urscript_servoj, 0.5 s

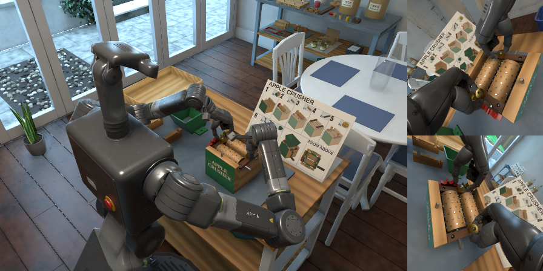R joints 50 36 -45 111 60 -78 7, 462 -99 164, 0 1 -100, 67 75 0, 10, tips 12 29 124, 16 64 125, 7 45 62, -10 43 56, -22 42 51. L joints 51 24 -47 113 41 -90 28, 461 44 177, 0 0 -100, -85 53 0, 18, tips 15 -24 124, 15 -70 126, 7 -44 74, -10 -40 66, -21 -39 60. Torso joints 324. Base. Camera -295 -637 1035, 53 55 -65, 72 -69 0
servoj([0.8803, 0.6364, -0.7884, 1.9375, 1.0386, -1.3686, 0.1203]) # right
rq_move(227) # right
set_thumb([0.012, 0.029, 0.124]) # right
set_index([0.016, 0.064, 0.125]) # right
set_middle([0.007, 0.045, 0.062]) # right
set_ring([-0.010, 0.043, 0.056]) # right
set_little([-0.022, 0.042, 0.051]) # right
servoj([0.8889, 0.4214, -0.8131, 1.9774, 0.7202, -1.5760, 0.4906]) # left
rq_move(207) # left
set_thumb([0.015, -0.024, 0.124]) # left
set_index([0.015, -0.070, 0.126]) # left
set_middle([0.007, -0.044, 0.074]) # left
set_ring([-0.010, -0.040, 0.066]) # left
set_little([-0.021, -0.039, 0.060]) # left
set_torso([0.324])
set_base([0.000, 0.000, 0.0000])

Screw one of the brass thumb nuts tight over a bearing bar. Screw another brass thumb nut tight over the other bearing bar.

servoj([0.9055, 0.6422, -0.7763, 1.9517, 1.0524, -1.3993, 0.1376]) # right
rq_move(211) # right
set_thumb([0.012, 0.025, 0.124]) # right
set_index([0.016, 0.068, 0.126]) # right
set_ring([-0.011, 0.044, 0.056]) # right
servoj([0.9124, 0.4810, -0.7496, 2.0123, 0.8018, -1.6116, 0.4643]) # left
rq_move(205) # left
set_thumb([0.014, -0.023, 0.124]) # left
set_index([0.014, -0.070, 0.126]) # left
set_middle([0.007, -0.044, 0.073]) # left
set_base([0.000, 0.000, 0.0003])
